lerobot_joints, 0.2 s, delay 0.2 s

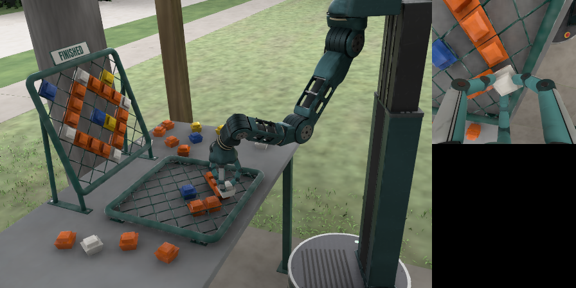R joints -41 34 82 -39 -101 -118, 493 271 89, 0 0 -100, -83 56 0, 36, tips 0 -26 152, 22 13 151, -24 14 152. Torso joints 645. Base. Camera 335 1429 803, 14 -89 -43, -99 -12 -7
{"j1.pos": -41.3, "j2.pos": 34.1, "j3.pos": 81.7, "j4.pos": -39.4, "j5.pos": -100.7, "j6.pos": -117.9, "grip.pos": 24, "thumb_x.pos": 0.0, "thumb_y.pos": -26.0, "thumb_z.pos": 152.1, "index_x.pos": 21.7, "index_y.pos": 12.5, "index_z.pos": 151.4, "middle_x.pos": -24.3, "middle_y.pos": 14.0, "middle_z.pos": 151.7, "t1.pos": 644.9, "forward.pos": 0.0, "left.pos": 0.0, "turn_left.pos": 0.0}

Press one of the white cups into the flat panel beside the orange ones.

{"j1.pos": -41.2, "j2.pos": 33.0, "j3.pos": 80.4, "j4.pos": -39.2, "j5.pos": -99.0, "j6.pos": -115.8, "grip.pos": 14, "thumb_x.pos": -1.0, "thumb_y.pos": -10.2, "thumb_z.pos": 146.0, "index_x.pos": 6.0, "index_y.pos": 3.9, "index_z.pos": 144.2, "middle_x.pos": -6.7, "middle_y.pos": -0.5, "middle_z.pos": 142.6, "t1.pos": 644.9, "forward.pos": 0.0, "left.pos": 0.0, "turn_left.pos": 0.0}
